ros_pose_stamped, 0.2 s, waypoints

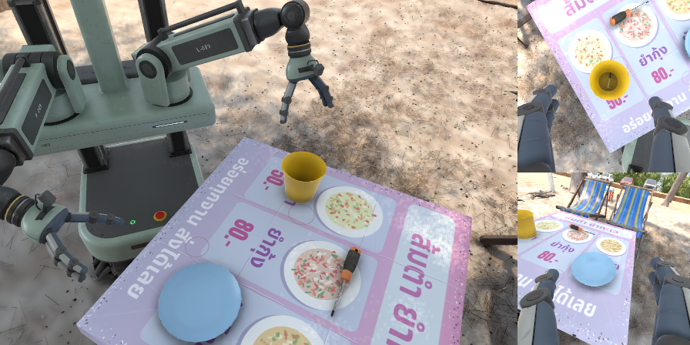R 586 -47 667, 49 79 -38, 87 -44 20, 126, tips 0 -75 146, 12 74 147, -12 74 147. L 353 513 737, 33 10 -94, 20 -98 -3, 126, tips 0 75 145, 12 -74 147, -12 -74 147. Camera 1063 130 1278, -67 24 -70, 31 95 2
right_pose: {position: {x: 0.5858, y: -0.0466, z: 0.6671}, orientation: {x: -0.676, y: -0.483, z: -0.512, w: 0.215}}
right_gripper: {position: 0.1261}
right_thumb: {thumb_x: 0.0000, thumb_y: -0.0749, thumb_z: 0.1456}
right_index: {index_x: 0.0115, index_y: 0.0736, index_z: 0.1467}
right_middle: {middle_x: -0.0115, middle_y: 0.0736, middle_z: 0.1467}
left_pose: {position: {x: 0.3532, y: 0.5128, z: 0.7367}, orientation: {x: -0.980, y: -0.094, z: -0.169, w: 0.034}}
left_gripper: {position: 0.1261}
left_thumb: {thumb_x: 0.0000, thumb_y: 0.0752, thumb_z: 0.1454}
left_index: {index_x: 0.0115, index_y: -0.0741, index_z: 0.1465}
left_middle: {middle_x: -0.0115, middle_y: -0.0741, middle_z: 0.1465}

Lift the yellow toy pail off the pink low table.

right_pose: {position: {x: 0.5845, y: -0.0420, z: 0.6653}, orientation: {x: -0.665, y: -0.508, z: -0.506, w: 0.208}}
right_gripper: {position: 0.1137}
right_thumb: {thumb_x: 0.0000, thumb_y: -0.0644, thumb_z: 0.1456}
right_index: {index_x: 0.0115, index_y: 0.0631, index_z: 0.1468}
right_middle: {middle_x: -0.0115, middle_y: 0.0631, middle_z: 0.1468}
left_pose: {position: {x: 0.3531, y: 0.5142, z: 0.7330}, orientation: {x: -0.980, y: -0.079, z: -0.184, w: 0.021}}
